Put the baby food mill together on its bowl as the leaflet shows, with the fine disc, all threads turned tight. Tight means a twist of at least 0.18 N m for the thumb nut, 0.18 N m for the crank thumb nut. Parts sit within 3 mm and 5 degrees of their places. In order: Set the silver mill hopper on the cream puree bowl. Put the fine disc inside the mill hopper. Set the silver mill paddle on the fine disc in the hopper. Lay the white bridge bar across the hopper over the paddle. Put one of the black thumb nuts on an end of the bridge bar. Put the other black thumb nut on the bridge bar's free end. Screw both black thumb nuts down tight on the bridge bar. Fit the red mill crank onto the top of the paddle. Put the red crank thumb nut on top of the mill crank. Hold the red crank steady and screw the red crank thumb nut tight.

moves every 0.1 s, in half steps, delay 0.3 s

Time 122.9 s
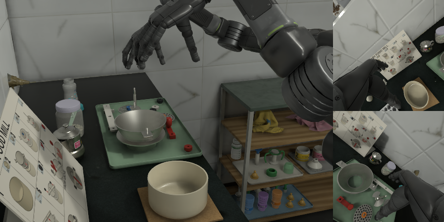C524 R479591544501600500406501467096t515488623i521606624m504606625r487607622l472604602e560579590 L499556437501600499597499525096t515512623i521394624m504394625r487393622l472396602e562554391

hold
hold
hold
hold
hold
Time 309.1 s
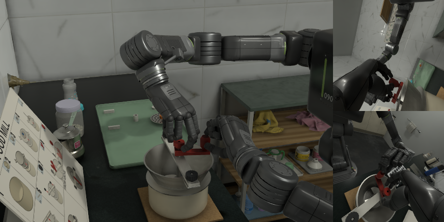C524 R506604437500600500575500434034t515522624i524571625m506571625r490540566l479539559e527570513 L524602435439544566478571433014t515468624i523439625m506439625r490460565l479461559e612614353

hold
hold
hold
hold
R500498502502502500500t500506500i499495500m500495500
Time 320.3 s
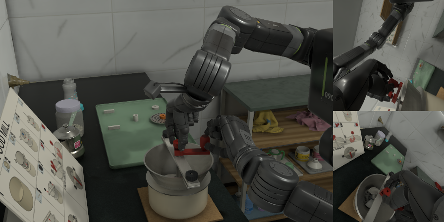C524 R505604437500600500467500594018t516530624i524563625m506563625r490543556l478541551e540551487 L524602435439544566478571433014t515468624i523439625m506439625r490460565l479461559e612614353

R502500502
Lt501500500
Rt501510498
Rm500496498
hold
Rt501507498i499496499m500497499
R502498502500502500500t500502500i500499500m500499500e506496494 Lt500499500
R502498502500504500500t500499500i500501500m500501500e508494492
Rt500499500i500501500m500501500 Lt499499500
R502498504498498500500t500498500i500502500m500502500
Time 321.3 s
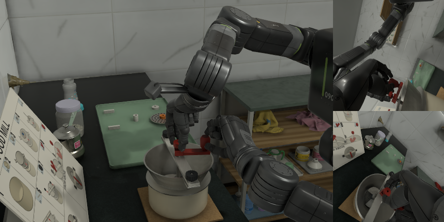C524 R506604437500600500467500594018t515530624i524563625m506564625r490543556l478541551e540551487 L524602435439544566478571433014t515468624i523439625m506439625r490460565l479461559e612614353

R502500504500474500500t501498500i500502500m500502500e486504520
R502498504500444500500t500495500i500506500m500505500r500499501l500499501e472506544
R502498504500416500500m500505500r500499502l501498503 Lt500501500
R500496504498398500500r500498506l500498505e465494582
R502496504498390500500t500498500r500499504
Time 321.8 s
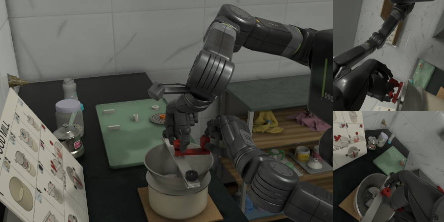C524 R506605437500600500456500590024t515527624i524566625m506567625r490543556l478541551e540550488 L524602435439544566478571433013t515467625i523439625m506439625r490460565l479461559e612614353

R502498502500390500500l500500502
R502496502500388500500r500498503l501500502
R502498502500386500500m501500500r500498503
R502498502498386500500r500499503
R502500504498390498500l500500502e489532588
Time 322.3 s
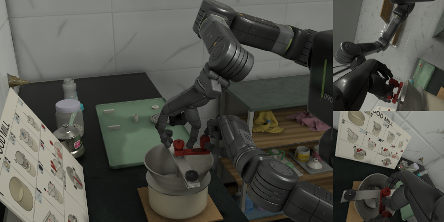C524 R506604437500600500401500517033t515523624i524571625m506571625r490541561l478539556e532549510 L524602435439544566478571433014t515468625i523439625m506439625r490460565l479461559e611615353

R500498504498398498500r500500502
R500498502498402500500r500501501l500500502
R500500502498406500500r500501501
R500500502500410498500
R500500502500410498500e494536490
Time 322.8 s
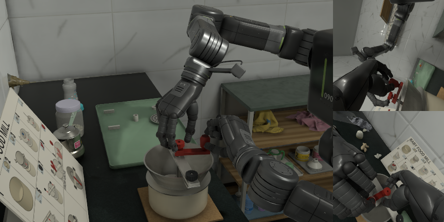C524 R506604437500600501432500426033t515522624i524571625m507571625r490539565l479539559e528556533 L524602435439544566478571433014t515468625i523439625m506439625r490460565l479461559e612614353

R500500500500410498500
R500498500498410500500
R502500502498404500500e496526432
R502498502500396500500
R502496500500402500500
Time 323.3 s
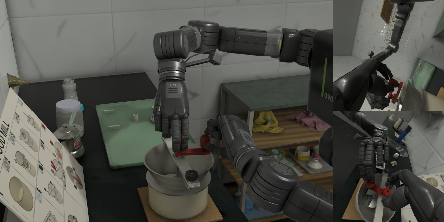C524 R506604437500600501509501400033t515522624i524571625m507571625r490540566l479539560e526566534 L524602435439544566478571433014t515468625i523439625m506439625r490460565l479461559e612614353

R504498500500420500500
R504500502500442500500
R502498504500460502500
R500498504502476502500
R500498504502490502500
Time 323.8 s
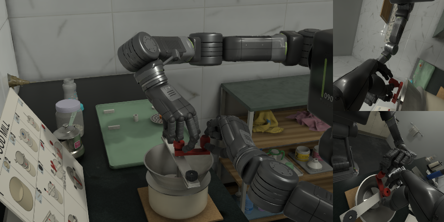C524 R506604437501600500578499438033t515522624i524571625m507571625r490540566l479539560e527570512 L524602435439544566478571433014t515468625i523439625m506439625r490460565l479461559e612614353

hold
R502498504500500500500
Ri499499500
R502498502500502500500t500506500i499495500m500495500
R502498502500504500500t500510500i500495500
Rt500504500i500495500m500495500
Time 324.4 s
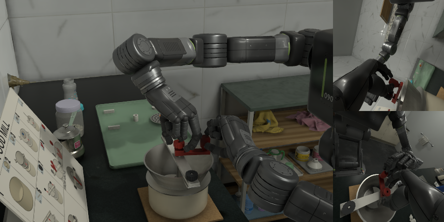C524 R506604437500600500587500451033t515522624i524571625m507571625r490540566l479539560e529569505 L524602435439544566478571433014t515468625i523439625m506439625r490460565l479461559e612614353

Rt500499500i500495500m500495500
Rt500500499i500498500m500498500
Rt500506499i500499499l500500499
Rt501512498i499497499m499498499r500500497l500500497
Rt501515496i499495498m499495497l501500497
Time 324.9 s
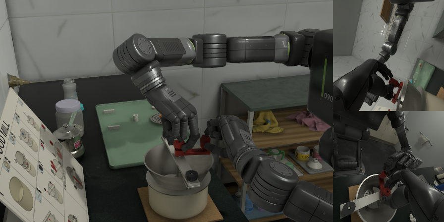C524 R506604437500600500586500449022t515526624i524564626m507564625r490540566l479539560e529569505 L524602435439544566478571433014t515468625i523439625m506439625r490460565l479461559e612614353

R502496504500518500500t501513497r500500497
R502496502500544500500t501513497i499493498m500494498r500500497l501501498e486502558
R502496502500572502500l501500498
R502496504500596502500r500500497l500500498
R502498504498604500500r499500497l500500498e493492604 Lt501499500
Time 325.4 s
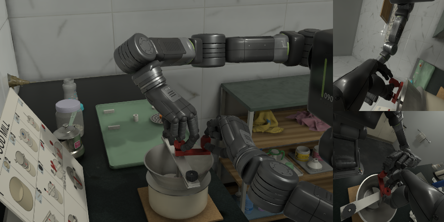C524 R506604437500600501581500441018t514530624i523564625m506564624r491540562l479539557e528570507 L524602435439544566478571433014t515468625i523439625m506439625r490460565l479461559e612614353

R502498502496602500500e501470586
R502498502498598500500t503512496r500501498l500501498e508448568
R502496502498592500500
R502498500498588500500
R502498500498586500500r499501499l500501499
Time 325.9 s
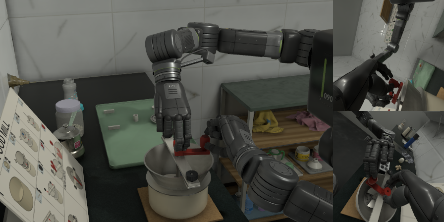C524 R506605437500600501509501400018t514530624i523563625m506564625r490540559l479540553e526567531 L524602435439544566478571433014t515468625i523439625m506439625r490460565l479461559e612615353

R502496502500586498500
R502498502500588498500e500486468
R502498500500598500500r500501499 Lt500499499
R502498500500608500500
R502496500500612500500
